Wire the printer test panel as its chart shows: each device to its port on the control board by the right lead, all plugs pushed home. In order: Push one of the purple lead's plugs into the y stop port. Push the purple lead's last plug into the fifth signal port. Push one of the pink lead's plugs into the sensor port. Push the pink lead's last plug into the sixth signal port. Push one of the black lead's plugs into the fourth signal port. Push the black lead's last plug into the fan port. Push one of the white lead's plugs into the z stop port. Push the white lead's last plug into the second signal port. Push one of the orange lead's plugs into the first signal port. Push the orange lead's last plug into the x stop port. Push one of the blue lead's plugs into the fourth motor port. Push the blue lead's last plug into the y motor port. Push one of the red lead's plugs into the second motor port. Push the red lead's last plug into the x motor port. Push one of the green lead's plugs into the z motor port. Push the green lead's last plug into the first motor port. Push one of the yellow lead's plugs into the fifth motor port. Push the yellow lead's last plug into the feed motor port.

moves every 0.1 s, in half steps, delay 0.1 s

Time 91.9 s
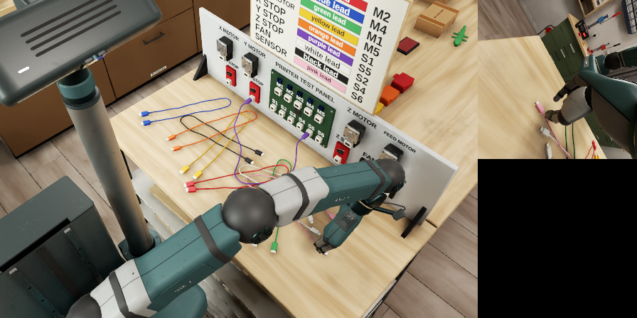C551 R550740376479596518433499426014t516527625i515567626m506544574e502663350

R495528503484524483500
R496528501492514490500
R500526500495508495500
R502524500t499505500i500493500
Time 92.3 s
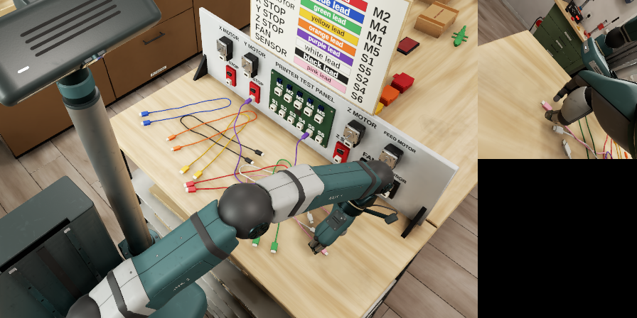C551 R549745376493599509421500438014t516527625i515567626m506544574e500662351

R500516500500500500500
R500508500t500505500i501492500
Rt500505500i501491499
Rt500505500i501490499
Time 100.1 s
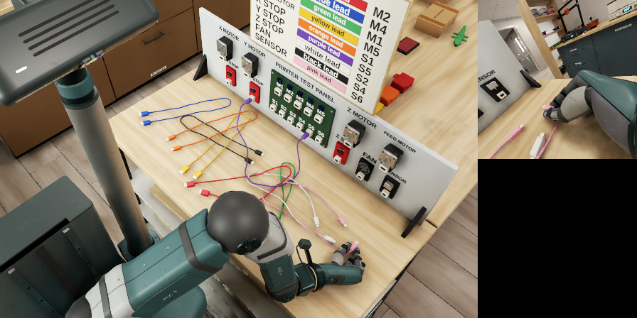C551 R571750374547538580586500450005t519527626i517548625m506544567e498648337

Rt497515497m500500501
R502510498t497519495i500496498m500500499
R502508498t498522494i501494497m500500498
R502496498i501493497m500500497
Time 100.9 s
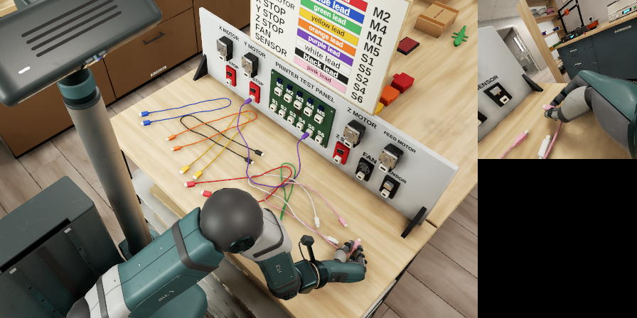C551 R571743374547539580586500449004t517528626i517550625m506544564e495644336

R534442517t501513497m500500501
R534456517498498500500
R525472511i501497499m500499502
R513486505
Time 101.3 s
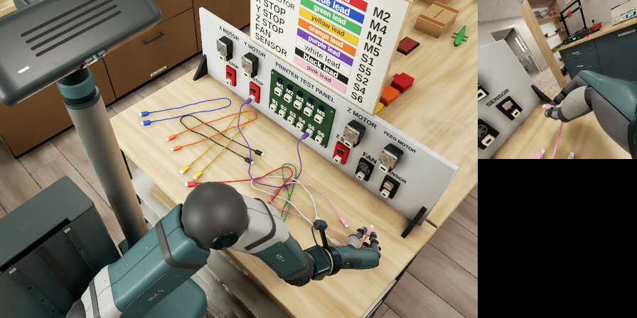C551 R577732377546540580587500450004t517529626i517551625m506544564e489637334

hold
hold
hold
hold
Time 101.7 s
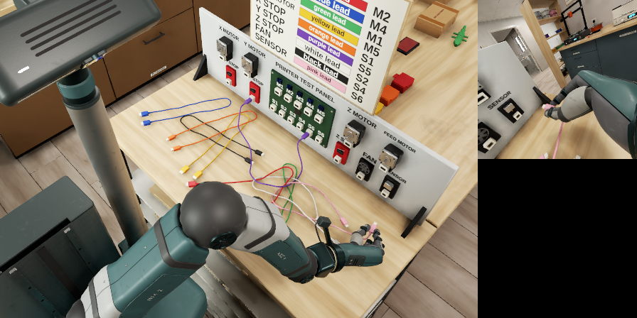C551 R579731378546540580587500450004t517529626i517551625m506544566e488637334

hold
B493500499
B480500497
R497498503500500500500 B465500494
B452500492
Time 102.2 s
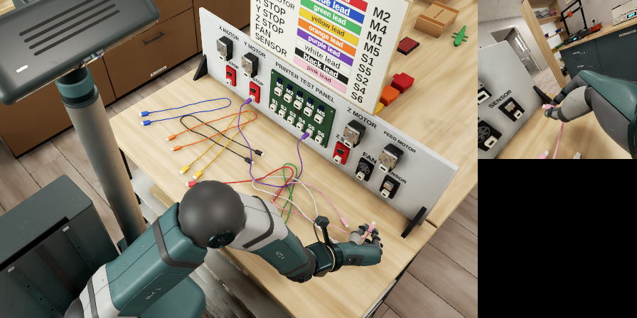C551 R577732379546539579586501450004t517529626i517551626m506544566e486637336

B444501490
B439501489
B439501491
B441500492
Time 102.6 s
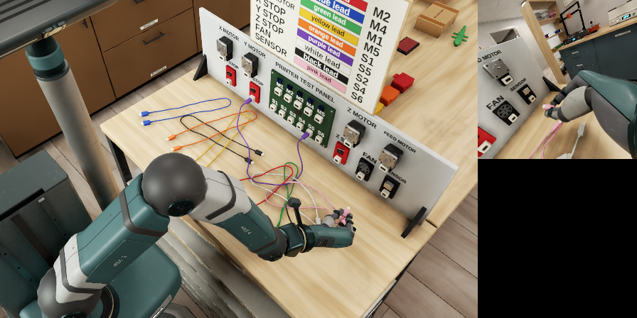C551 R562731391548539578585500447004t517529626i517551626m506544566e470637350

B449500492
B461500493
B474500495
hold
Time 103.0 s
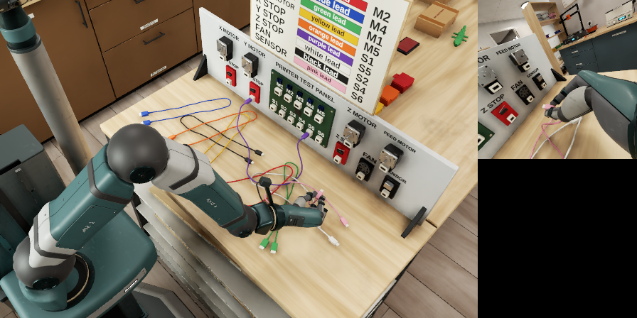C551 R547731403550540577584500445004t517529626i517551626m506544566e455637364

hold
hold
hold
hold
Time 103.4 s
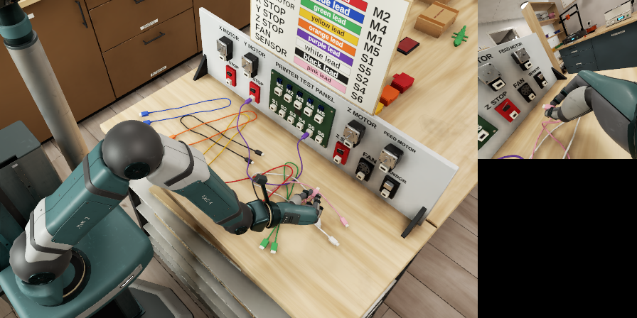C551 R546731404550540577584501445004t517529626i517551626m506544566e453637365

hold
hold
R512500489500502500500
R528498478500506500500
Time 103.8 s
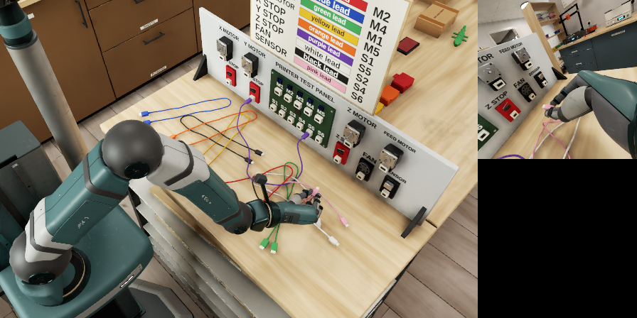C551 R546731404550540577584500445004t517529626i517551626m506544566e453637366

R548498459500510500500
R564496445500512500500
R578496434500514500500
R583496429500514498500t502513497i500494498
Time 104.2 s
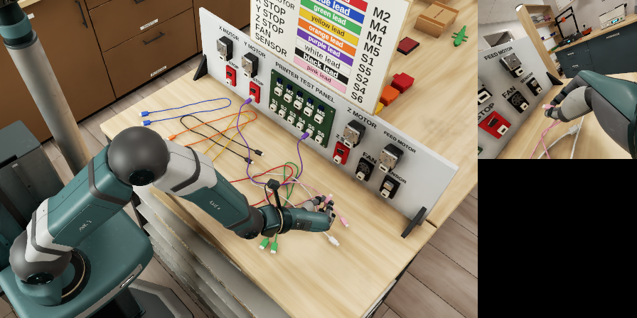C551 R555731397555540574580501440004t517529626i517551626m506544566e457639363

R579496430500514498500t503514496i501493497m500501499
R572496435500512500500t503515496i501492497m500501498
R554498449500510500500t502517495i502491496
R536498466t501517495m500500498
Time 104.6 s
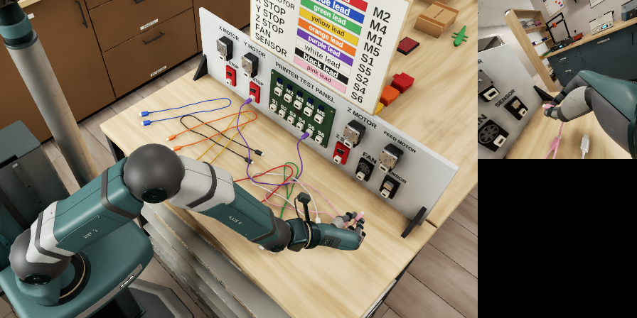C551 R572730384562539568574500433003t519530626i517551625m506545565e462644358

R518498480t501518495i502490496
R506500490500502500500i501490496
R499500496
Ri501490496
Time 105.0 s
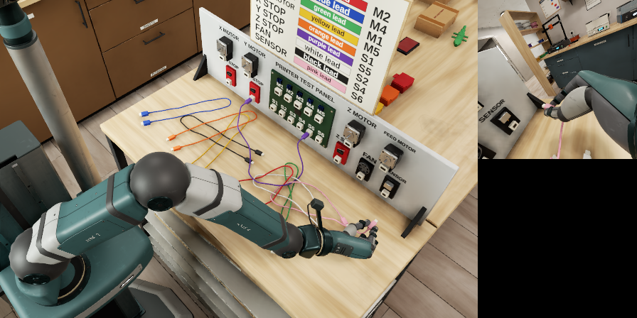C551 R577730379563539567572500431003t519530626i517551625m506545563e464647356

hold
B496500500
B485500500
B470500500
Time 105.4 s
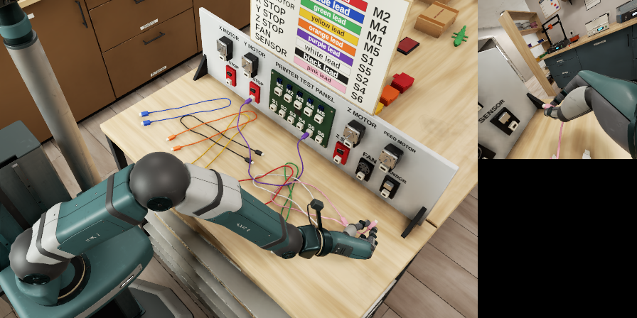C551 R577730379564539567572500431003t519530626i517551625m506545563e464646356

B456500501
B447500501
B442500501
B443500501
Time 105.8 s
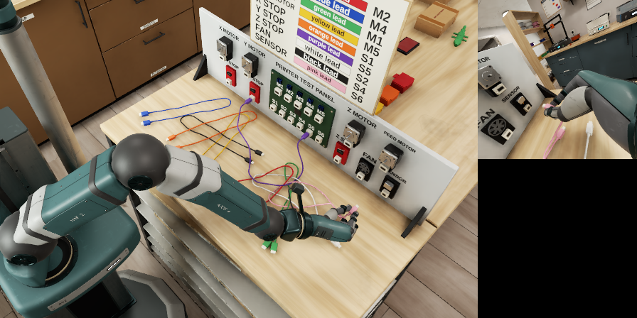C551 R566730392563539567573500431003t519530626i517551625m506545563e453646369

B449500501
B461500501
B475500500
hold
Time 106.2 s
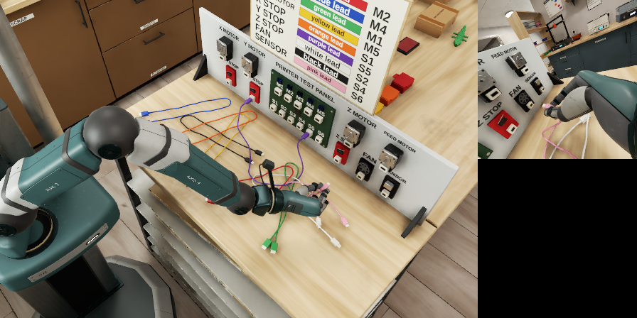C551 R550730408563539567573500431003t519530626i517551625m506545563e438646384

hold
hold
hold
R498498502
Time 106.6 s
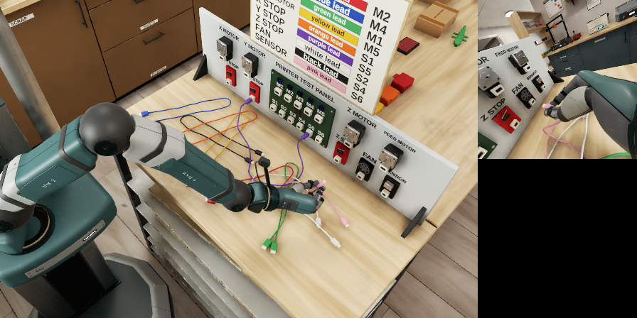C551 R549730409563539567573500431003t519530626i517551625m506545563e436646386

hold
hold
hold
R513502493
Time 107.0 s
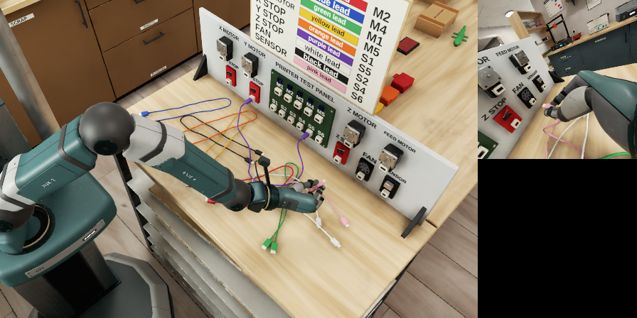C551 R549730410563539567573500431003t519530626i517551625m506545563e436646386

R531504483498502500500
R553508472494504501500
R570510464492504502500
R583514457492504502500
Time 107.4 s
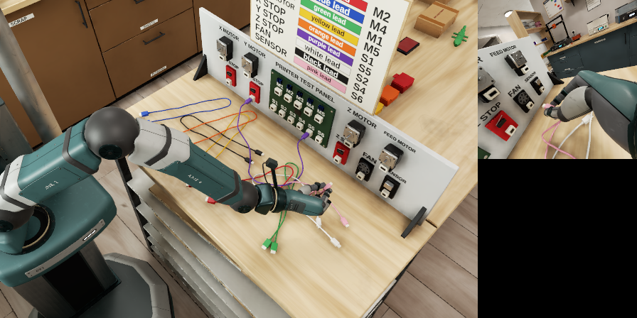C551 R554731408564540566572500431003t519530626i517551625m506545563e439650385

R590514454492506502500
R589516456492504502500
R583518468492502502500
R568520491496500501500
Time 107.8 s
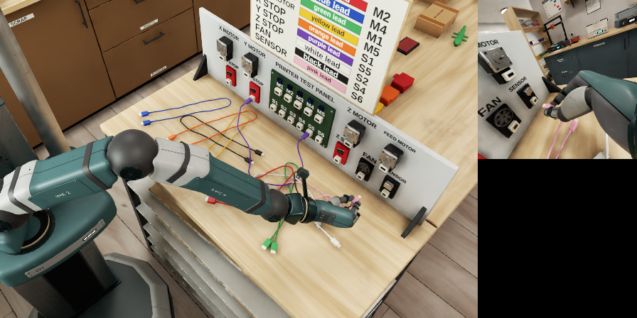C551 R574734399565545561570496429003t519530626i517551625m506545563e447663382

R552520511498498500500
R535516519
R524508517500498498500
R518502515
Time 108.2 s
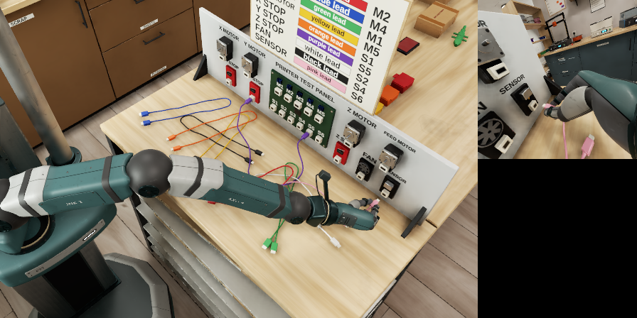C551 R585739401564547561571495430003t519530626i517551625m506545563e452678383

R515498513
R510498508500500500500
hold
hold
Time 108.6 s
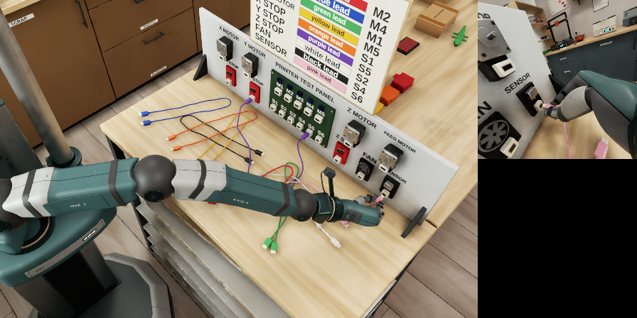C551 R588739404563547562572495430003t519530626i517551625m506545563e453683384

hold
R505502503
R510502506500500500500
R509502504
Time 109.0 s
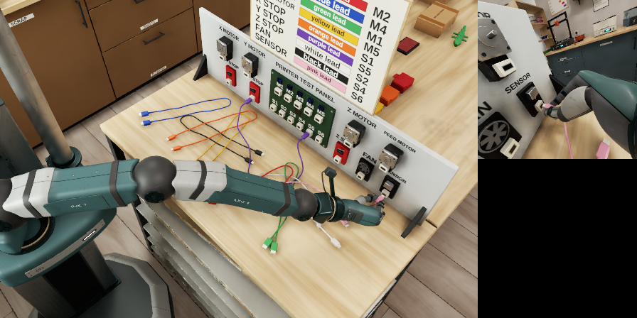C551 R589739404563547562572495430003t519530626i517551625m506545563e453684384

R505500503
R505500503
hold
R505500503
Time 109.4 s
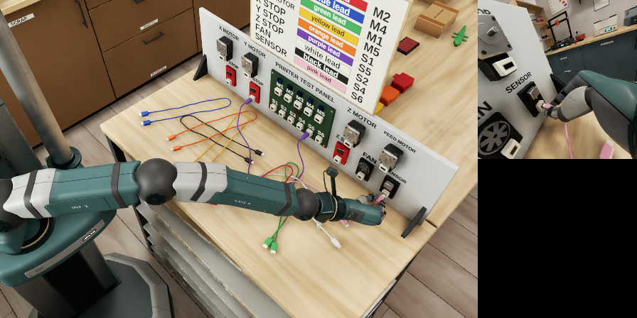C551 R590739404563547562572495431003t519530626i517551625m506545563e453686384

R507500503
hold
hold
hold
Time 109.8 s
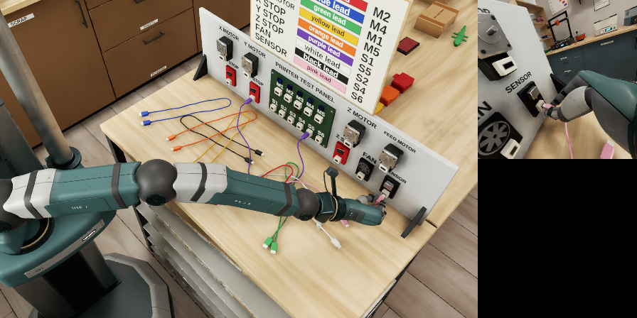C551 R590739405563547562572495431003t518530626i517551625m506545563e454687384

R504498501500500498500
R502498498497500497500
R501500496497500497500
R501500496497500497500
hold
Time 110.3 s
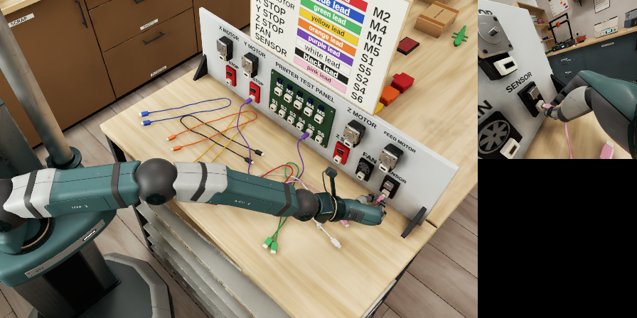C551 R590739404563547562572493431003t518530626i517551625m506545563e453686384

hold
hold
Rt501516496i501493497
R502498498
R502496498t501515496i501494497
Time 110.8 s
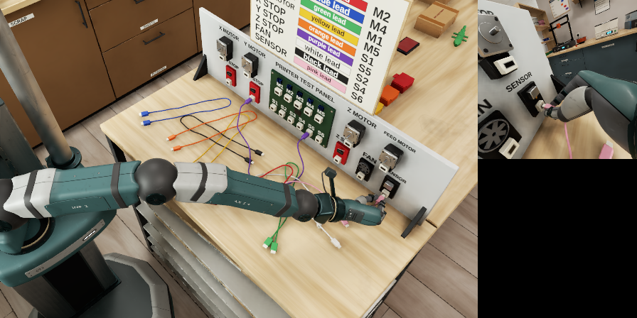C551 R590739404564547561572492431003t519529626i517551625m506545563e453686384

Ri501495498
R502496500t501514496
R502496500
R502496498
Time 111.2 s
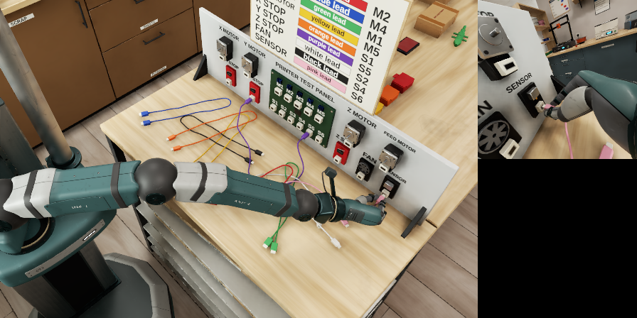C551 R590739404564547561572492431004t518529626i517551625m506545563e453686384

Rm500500501
R500498498i501496498
hold
hold
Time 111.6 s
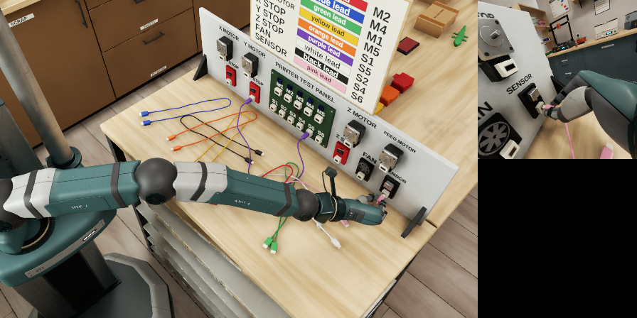C551 R590738404564547561572492431004t518529626i517551625m506545564e453685384

hold
R502500500
R502500502
R502500502
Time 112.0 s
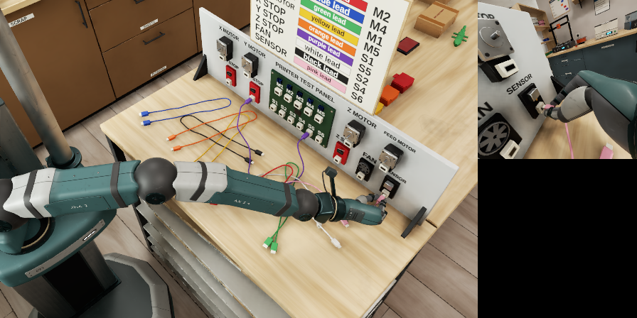C551 R590738404564547561572492431004t518529626i517551625m506545564e453685384

hold
Rt501513497
hold
hold
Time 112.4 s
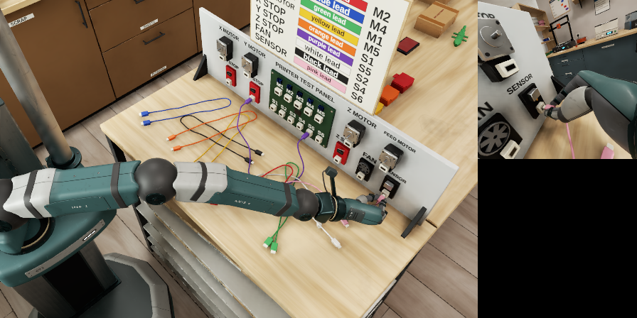C551 R590738404564547561572492431004t518529626i517551625m506545564e453686384

R499500496498500498500t502517495i501492496
R496500493497500497500t502519495i501490496
R496502493t503519495m500500499
R499504496
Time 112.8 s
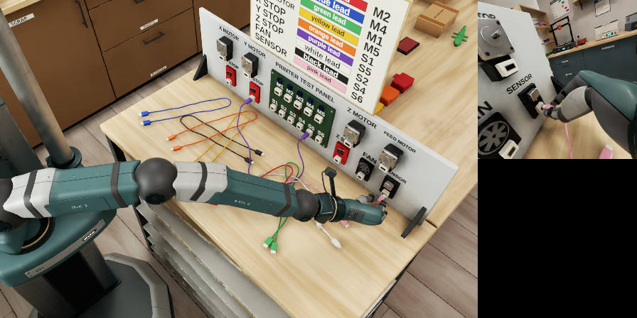C551 R590738404564547561572491431004t518529626i517551625m506545564e453685384

R500504500
R502502502
R503500503
hold
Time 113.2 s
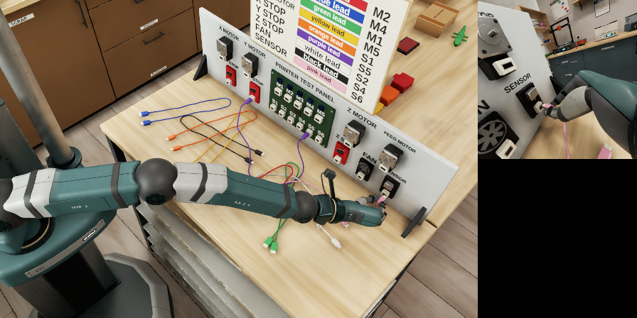C551 R590739403564546561572490431003t520530626i517551625m506545563e453686384

Rt500518495
hold
hold
R500500498498500498500
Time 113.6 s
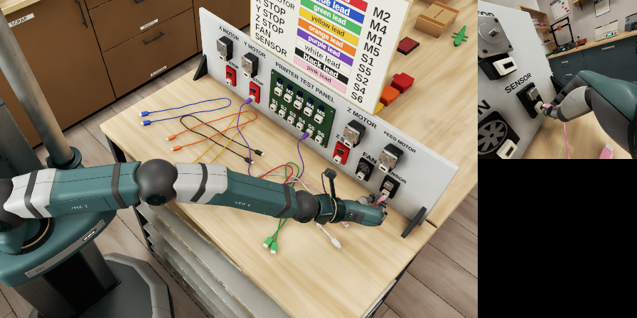C551 R590739404564546561572490431003t520530626i517551625m506545563e454686384

R495498497
R494498499
R493498504
R495502507
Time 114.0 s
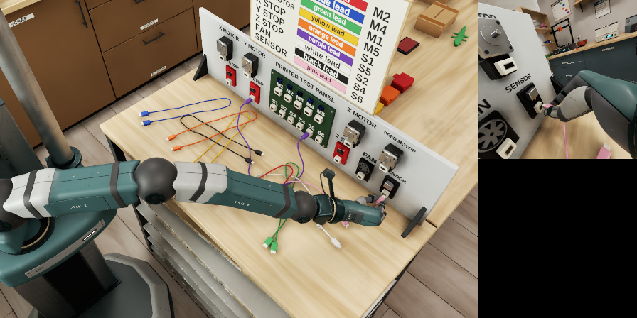C551 R589738403565547561572489432003t520530626i517551625m506545563e453685384

R501500506500500500500
Rt499518495i502490496
R502498502
hold
